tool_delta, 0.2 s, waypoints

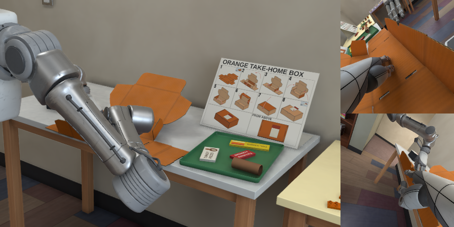R -162 617 1387, -9 99 14, -53 -16 83, 54, tips 29 91 96, 29 156 103, 5 165 110, -16 151 112. L -293 639 1696, -7 99 8, -80 -10 59, 42, tips 30 -105 101, 28 -155 104, 4 -170 105, -20 -157 105. Base. Camera 1394, 1 31 95, 100 -4 0

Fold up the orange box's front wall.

R473510481511501499501t500500499i500501498m500500500r488504494 L504506516487503501485t499500500i501504504m501529526r501501501 B500500500
